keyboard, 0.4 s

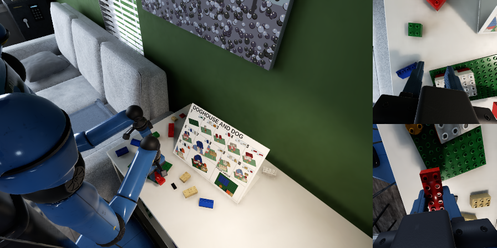R -145 905 546, 0 100 0, 69 0 72, 30. L -201 880 751, 12 97 20, 54 11 -84, 41. Base. Camera 978, 0 72 70, 100 0 0

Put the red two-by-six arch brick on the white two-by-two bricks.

R> a53 r13 w81 q9 x30 L> a8 f5 w94 k7 e22 j7
